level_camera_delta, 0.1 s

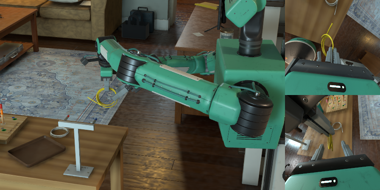R -110 839 1833, -78 61 -15, -5 17 98, 60. L -145 803 1837, -3 97 23, -5 -23 97, 3. Camera 1781, 0 41 91, 100 -1 0

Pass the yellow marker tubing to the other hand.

R500500500500500500460 L500500500500500500497
